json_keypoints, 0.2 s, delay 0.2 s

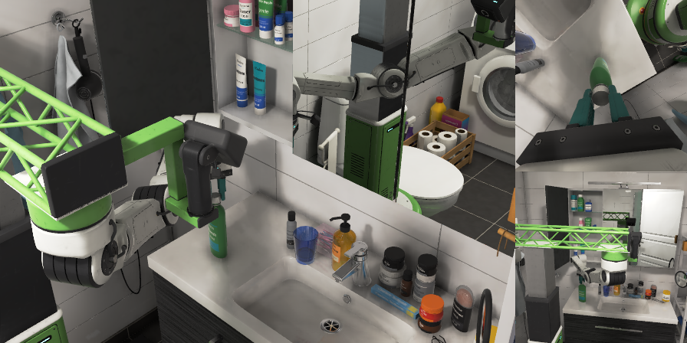R 6 601 200, 0 0 -100, -43 -91 0, 29. Camera 1279 -477 1344, -60 59 -54, 71 70 -2
{"arm": {"points": [5.7, 600.8, 320.2, 16.2, 622.9, 200.2, -4.4, 578.9, 200.2]}}

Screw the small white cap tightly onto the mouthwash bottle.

{"arm": {"points": [5.8, 600.2, 304.7, 15.9, 603.1, 184.8, -3.6, 596.7, 184.7]}}
